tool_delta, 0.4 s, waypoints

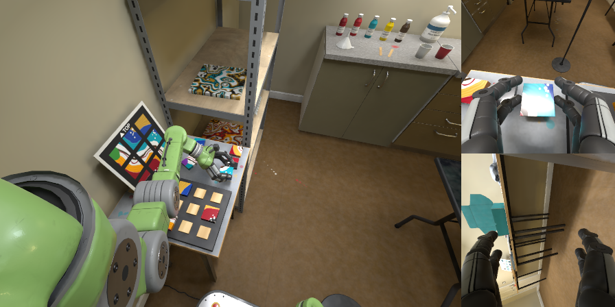R 229 915 -211, -7 36 -93, 2 93 36, 126, tips 18 -74 147, 18 74 147, -18 74 147, -18 -74 147. L -13 743 506, 75 65 -12, -16 0 -99, 51, tips 18 34 146, 18 -33 147, -18 -35 147, -18 35 147. Base. Head 20 51. Camera 1655, 0 78 63, 100 0 0

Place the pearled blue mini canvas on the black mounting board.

R500500500500500500500 L488471446545515465501t500500500i500500500m500501500r500498499 B500500500 E499500
